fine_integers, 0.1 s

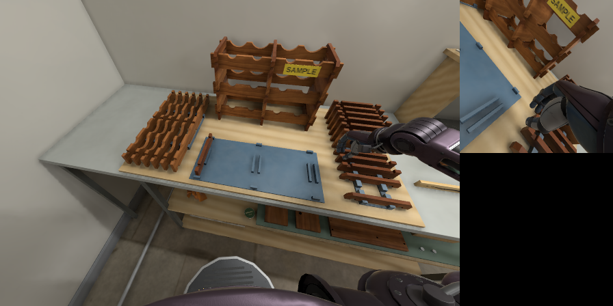R 440 -397 921, 1 0 -100, 100 -4 1, 16, tips 12 25 105, 20 54 105, 5 54 105, -8 34 55, -18 33 51. Base. Head -3 51. Camera 126 -8 1340, 63 -4 -78, -6 -100 0
43994,-39689,92104,22650,21736,123,1558,1219,2548,10470,1952,5371,10538,493,5361,10510,-816,3387,5540,-1798,3294,5057,0,0,0,-596,8921

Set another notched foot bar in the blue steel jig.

42947,-44810,90976,24057,20134,6,1596,1218,2521,10476,1952,5389,10542,491,5378,10517,-801,3419,5492,-1739,3304,4981,-14,1,-1,-596,8921
